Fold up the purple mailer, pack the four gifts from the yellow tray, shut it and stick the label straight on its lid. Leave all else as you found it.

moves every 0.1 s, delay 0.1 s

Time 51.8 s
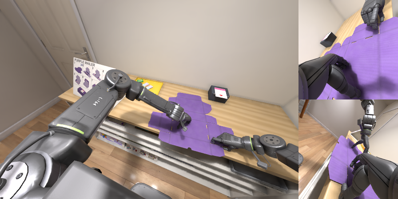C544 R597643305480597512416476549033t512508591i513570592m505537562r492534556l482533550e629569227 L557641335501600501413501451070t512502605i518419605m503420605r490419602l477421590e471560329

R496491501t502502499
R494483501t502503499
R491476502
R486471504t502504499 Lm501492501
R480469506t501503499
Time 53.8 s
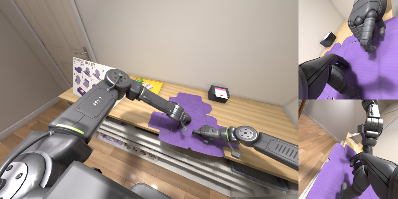C544 R572635311479597513416476549031t513509591i513570592m505537562r492534556l482533550e628566236 L557641335501600501413501451070t512502604i518419605m503419605r490419602l477420590e471560328

R561467530501501499500
R572484550505502497500e494503520 Lt502500500
R574500564510503494500
R569515572515504491500 L499508500
R563526573517505490500e473540548 Lm501494500
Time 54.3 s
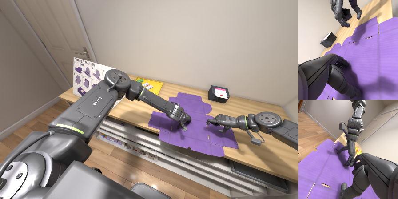C544 R593624323482597517416476549031t513509591i513570592m505537562r492534556l482533550e628563238 L557641335501600501413502451070t513502604i518419605m503419606r490419602l477420590e471560329

R547541558515505491500
R531553539510504493500
R515550520
R504538509 Lt501499501m500494501
R496522504
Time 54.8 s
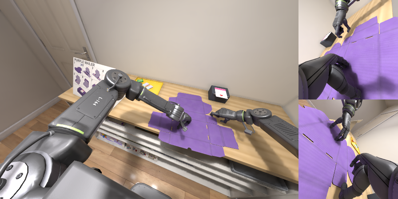C544 R610638344491594533416475549031t513509591i513570592m505537562r492534556l482533550e617578253 L557641335501600501413502451071t513503604i518419605m504419605r490419602l477420590e471560328

R492511503
R491504502
R492502502 Lt500497500i500502500m500499500
R494501501 Lt500491501i500505501m500502500
R495499501 Lt500485501i500508501m500505500
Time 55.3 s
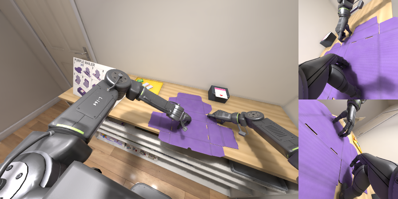C544 R609643346493594534416476549032t512508591i513570592m505537562r492534556l482533550e615581255 L557641335501600501413501451070t513502605i518420605m503419605r490419602l477420590e471560329

R496495501t502501500
R496490501 Lt501487501i500505501m501503501
R494483502 Lt501489501
R491476502t502503499 Lt501492501i500503500
R485471504 Lm501502501
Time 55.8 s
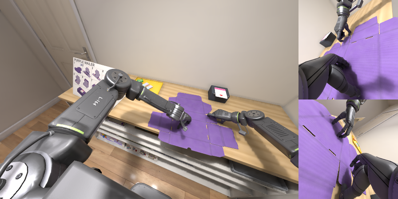C544 R608641346493594534416476549033t512507592i513570592m505537562r492534556l482533550e616580254 L557641335500600501413501451067t512501605i517422606m503420605r490419602l477420590e471560328

R479469505
R469471508t503504498 Lt501493500i500502500
R460477511 Lt501495500i500501500m501501500
R455489513t503503499 Lt501497500i500499500
R452503514 Lm501501500
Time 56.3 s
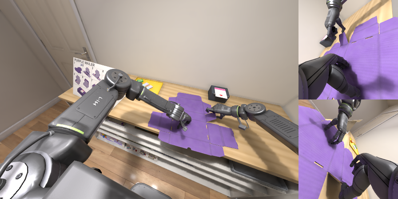C544 R601629348494594534416477549031t512510591i513570592m505537562r492534556l482533550e619574253 L557641335500600501413501451067t512500605i518422606m503420605r490419602l477420590e471560329

R455516513 Lt501499500
R461524510t500499500 Li500499500m500501501
R470530507t499499500
R479531505t499498500e486518511 Lt500500501
R487523503t499498500e490512507
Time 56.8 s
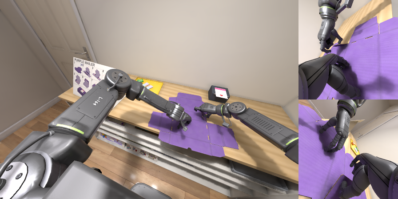C544 R585634352493594534416476549029t514511590i513570592m505537562r492534556l482533550e615577258 L557641335501600500413501451067t513500604i518422606m503419605r490419602l477420590e471560328

R494510501t499498500e496504503 Li500498500m500500501
R499494500e502494499
R503478499 Lt500497500i500501500m500501501
R509465497 Lt500492500i500504500
R517456492500499501500 Lt500489500i500505500m500503500
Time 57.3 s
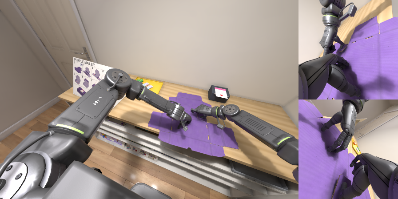C544 R583637352493594534416476549031t513509591i513570592m505537562r492534556l482533550e614578259 L557641335500600500413500451068t512500605i518420606m503420605r490419602l477420590e471559328

R534455473495496503500 Lt500491501m500502501
R549458452490493505500e525478466 Lt500494501i500501501
R565474437485493506500e525481461 Lt500496501m500502501
R574493431483495504500e521487462 Lt500498500i500499500m500501501
R577514434483498502500e514497470
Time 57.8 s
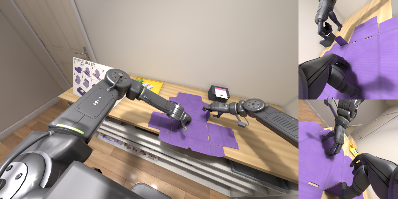C544 R596622341489596527415477547031t513509591i513570592m505537562r492534556l482533550e622569249 L557641335500600500413501451066t512500605i518423606m503419605r490419602l477420590e471560328

R573526442484500501500e507504479 Lt501493500i500501500m501502500
R554525458488501500500 Lt501495500
Lt501496500i500499500
Lt501498501m500501501
R504503496
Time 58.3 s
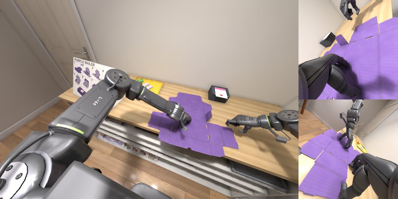C544 R620629321486599510415483550031t513509591i513570592m505537562r492534556l482533550e626569240 L557641335501600501413501451067t512500604i518423606m503420605r490419602l477420590e471560329

Lt500499501i500498500
hold
hold
Lt501496500i500499500
R503510499499500499500 Lt501493500i500501500m501502500
R508529497498500498500 Lt501492500i500502500
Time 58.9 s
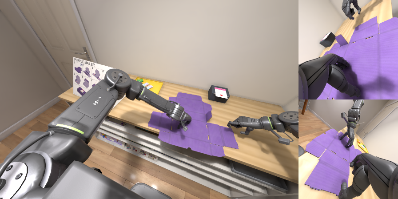C544 R621629320487599508415485550031t513509591i513570592m505537562r492534556l482533550e626569240 L557641335501600500413501451066t512500605i517423606m503420605r490419602l477420590e471560329

R511536496498500497500 Lt501493500i500501500
R508529497 Lt501496501i500501500m500501501
Lt500497501i500499500
R501506499 Lt500498501
Lt500499500i500498500
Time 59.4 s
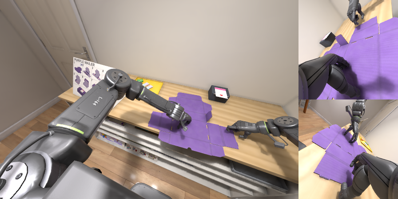C544 R624639319489599506415487550031t513509591i513570592m505537562r492534556l482533550e624574243 L557641335501600500413501451067t512500605i518423606m503420605r490419602l477420590e471560328

hold
Lt501498500
R496488499
R491466495500500501500e510481486 Lt501499500
R478459487501500503500
R459470474503500505500 Lt501500500
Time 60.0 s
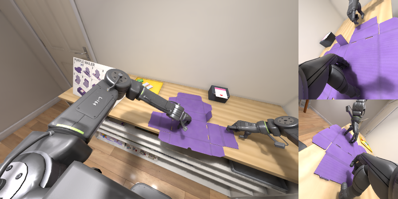C544 R624636318490599506414488550031t513509591i513570592m505537562r492534556l482533550e625572241 L557641335501600501413501451067t512500605i518423606m503420605r490419602l477420590e471560328

R442490464504500507500
R432503457505500509500
R439514462504500509500 Li500497499m501500500
R458526474e501507479
R478532486
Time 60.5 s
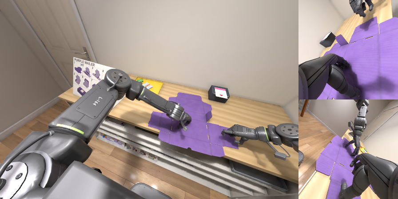C544 R605631307483598512416479550031t513509591i513570592m505537562r492534556l482533550e630569223 L557641335501600501413501451067t512501605i518423606m503420605r490419602l477420590e471560329

R491531494 Li500499500m500500501
R495525498
R496519499
R495514501
R493508502
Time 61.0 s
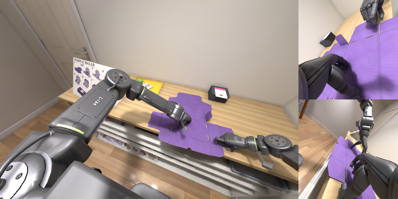C544 R599642303479597512417476549031t513509591i513570592m505537562r492534556l482533550e629573223 L557641335500600500413500451069t512501605i518420605m503420604r490419602l477420590e471560328

R491504503
R490503502
R491502502
R494500502
R495497501
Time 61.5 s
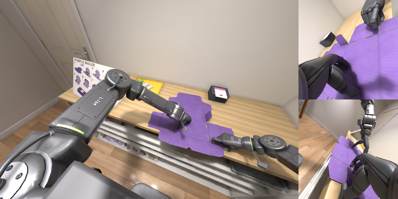C544 R597643304480597512416476550032t512509591i513570592m505537562r492534556l482533550e629573224 L557641335500600501413500451068t512501605i518420605m503420604r490419602l477420590e471560329

R496493501t501501500
R495487501
R493479502
R488473503
R483469505t502503499
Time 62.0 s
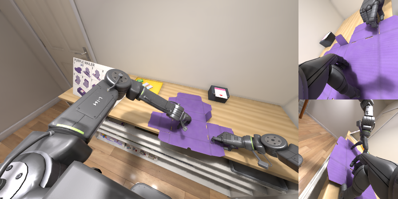C544 R596640304479597512416476549034t512507592i513570592m505537562r492534556l482533550e629572223 L557641335500600501413501451069t512502604i518420605m503421604r490419602l477420590e471560329

R476470507t501502499e502487503
R469473509e501489508
R462481511t499499500e500492513
R456493512e498497519
R456506512
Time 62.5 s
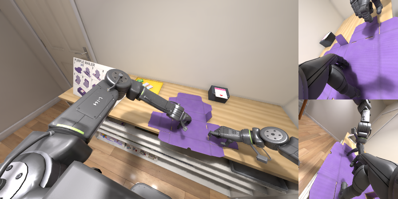C544 R587630307479597512416476549031t513510591i513570592m505537562r492534556l482533550e630568224 L557641335500600501413501451069t512501604i518420605m503420604r490419602l477420590e471560329

R459519511
R466527509
R475531507
R483527504
hold
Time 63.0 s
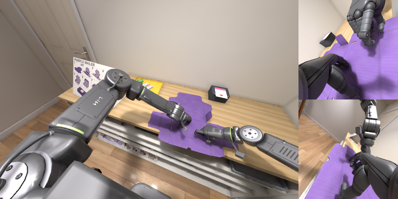C544 R573636311479597512417476550032t513509591i513570592m505537562r492534556l482533550e628571233 L557641335500600501413501451069t512501604i518420605m503420604r490419602l477420590e471560328

R496502500
R500486500
R506471498
R512460497e507479487
R528457499500500499500
